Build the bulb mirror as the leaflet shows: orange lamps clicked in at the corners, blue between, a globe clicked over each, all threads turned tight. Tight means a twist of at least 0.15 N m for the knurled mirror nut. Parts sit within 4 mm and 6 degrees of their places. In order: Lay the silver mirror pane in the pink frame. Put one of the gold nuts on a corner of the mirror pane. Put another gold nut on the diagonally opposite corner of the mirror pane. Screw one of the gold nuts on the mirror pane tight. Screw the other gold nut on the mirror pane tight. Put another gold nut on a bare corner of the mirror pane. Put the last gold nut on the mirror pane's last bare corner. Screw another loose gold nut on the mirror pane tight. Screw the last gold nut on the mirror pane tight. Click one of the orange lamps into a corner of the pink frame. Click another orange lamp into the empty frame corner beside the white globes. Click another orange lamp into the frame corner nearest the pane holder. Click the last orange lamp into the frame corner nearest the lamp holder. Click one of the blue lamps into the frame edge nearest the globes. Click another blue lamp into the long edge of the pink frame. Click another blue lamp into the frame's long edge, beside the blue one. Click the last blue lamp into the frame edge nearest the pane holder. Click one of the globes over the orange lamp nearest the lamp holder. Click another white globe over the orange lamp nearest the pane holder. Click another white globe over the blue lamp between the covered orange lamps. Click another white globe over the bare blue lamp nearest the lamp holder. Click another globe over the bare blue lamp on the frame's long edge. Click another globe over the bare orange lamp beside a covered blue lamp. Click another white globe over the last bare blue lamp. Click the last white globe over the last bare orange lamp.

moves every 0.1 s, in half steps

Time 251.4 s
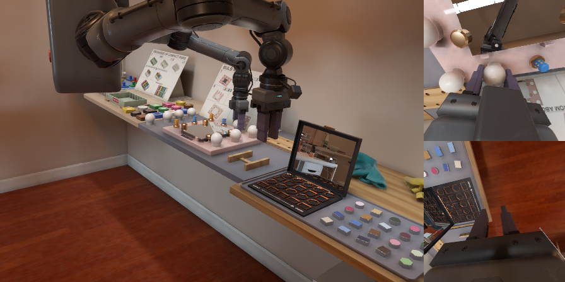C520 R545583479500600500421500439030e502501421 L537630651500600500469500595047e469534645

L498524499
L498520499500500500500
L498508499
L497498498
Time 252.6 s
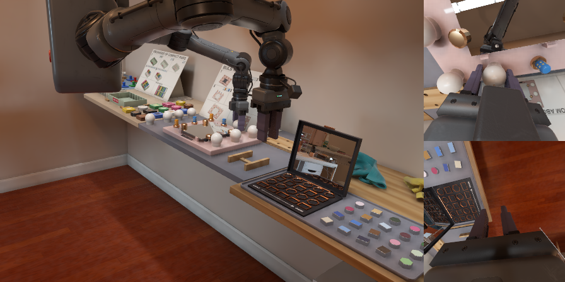C520 R545583479500600500421500439030e502501421 L537631651500600500469500595057e469534645

L500498500
L501488498
L499464497
L495438504
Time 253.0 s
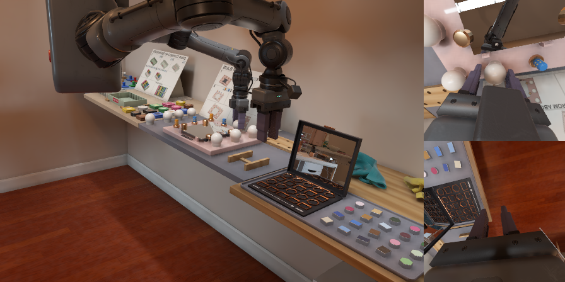C520 R545583479500600500421500439030e502501421 L537627651500600500469500595056e468532646

L491418511
L473426521e469440533
L446456540e447450550
L425482555e432472559
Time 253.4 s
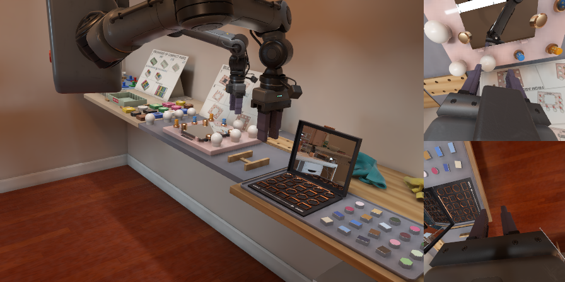C520 R545583479500600500421500439030e502502421 L531612656501600500469500595056e461520654

L416494562
L421498562
L419502561
L417500560
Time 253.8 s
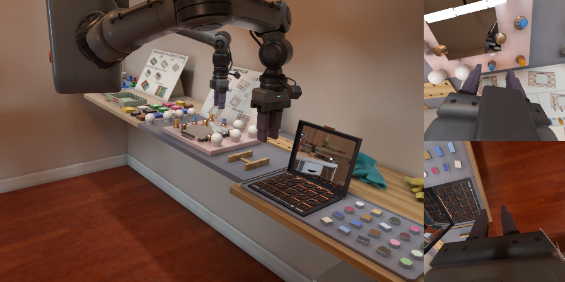C520 R545583479500600500421500439030e502502421 L513612670501600500469500595056e443518667

L418500563
L418500563
L418502563
L419500561
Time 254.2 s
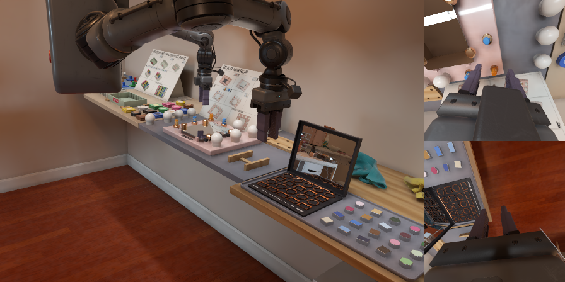C520 R545583479500600500421500439030e502502421 L495612685500600500469500595056e426519674

L419500561
L419502561
L418502563
L423516559
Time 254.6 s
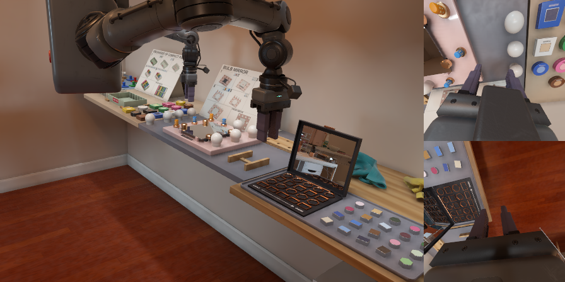C520 R545583479500600500421500439030e502502421 L476612699500600500469500595056e410521678

L431538552
L451552536
L475552518
L491540507
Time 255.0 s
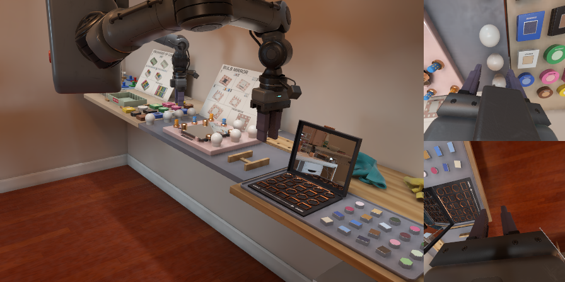C520 R544583479500600500421500439030e502502421 L465622707500600500469500595056e404525678

L499518502
hold
hold
L500500500
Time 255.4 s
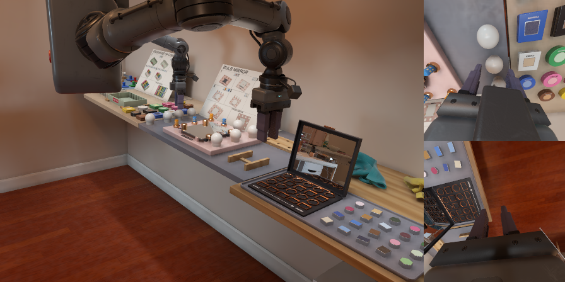C520 R545583479500600500421500439030e502501421 L465624707500600500469500595056e404525678

L500510500
L502528501
L503540499
L501544498
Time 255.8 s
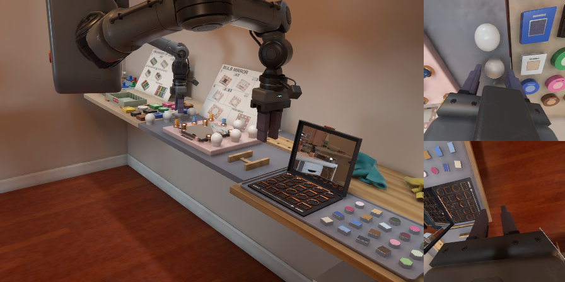C520 R545583479500600500421500439030e502501421 L466631707500600500469500595056e407527678

L500540500
L500532500
L502518501
L499506502
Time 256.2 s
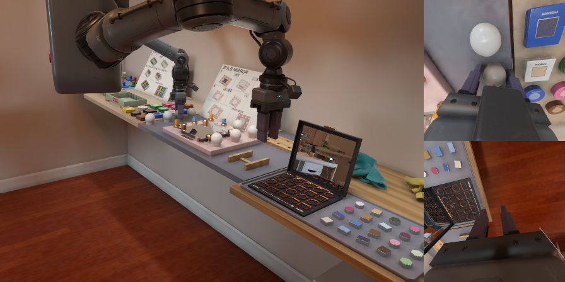C520 R545583479500600500421500439030e502501421 L466637707500600500469500595056e409529678

hold
L500500500
L501500498500500500460
L500500500500500500460
